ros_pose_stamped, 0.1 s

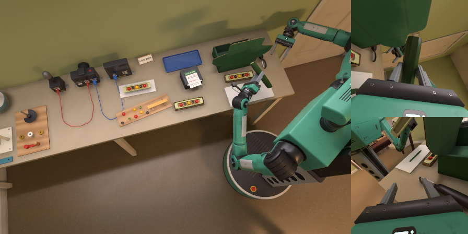R 467 -403 88, -29 87 -40, 96 25 -15, 70. L 446 -131 207, 18 -98 9, -42 0 91, 42. Base. Camera 291 664 1461, 24 -20 -95, -70 -72 -2
right_pose: {position: {x: 0.4674, y: -0.4025, z: 0.0885}, orientation: {x: -0.543, y: -0.636, z: -0.283, w: 0.471}}
right_gripper: {position: 0.0703}
left_pose: {position: {x: 0.4462, y: -0.1308, z: 0.2071}, orientation: {x: 0.670, y: -0.082, z: 0.220, w: 0.704}}
left_gripper: {position: 0.0419}
base: {forward: 0.0000, left: 0.0000, turn_left: 0.000}

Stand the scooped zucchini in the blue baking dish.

right_pose: {position: {x: 0.4442, y: -0.3909, z: 0.0993}, orientation: {x: -0.597, y: -0.549, z: -0.316, w: 0.491}}
left_pose: {position: {x: 0.4465, y: -0.1306, z: 0.2072}, orientation: {x: 0.670, y: -0.082, z: 0.220, w: 0.704}}
left_gripper: {position: 0.0381}
base: {forward: -0.0001, left: 0.0002, turn_left: 0.000}
